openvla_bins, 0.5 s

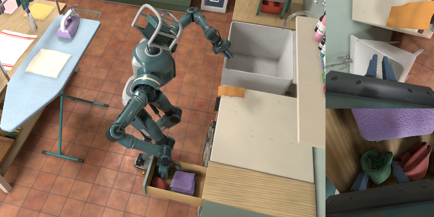R 7 372 1890, -4 61 79, -22 76 -60, 56. L 437 -338 2076, 67 60 45, -70 28 66, 14. Base. Camera 2458, 0 -61 -79

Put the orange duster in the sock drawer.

128 121 119 128 128 128 129 128 128 128 128 128 128 32 128 128 128
